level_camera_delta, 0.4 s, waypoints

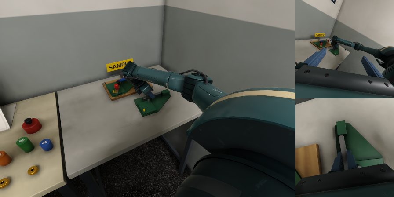R 21 484 614, 47 85 23, 47 -2 -88, 15. L -297 184 137, 62 7 79, 77 -24 -59, 110. Base. Camera 1366, 0 64 77, 100 0 0

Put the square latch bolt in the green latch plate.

R496502499498509500485 L500500500 B500500500
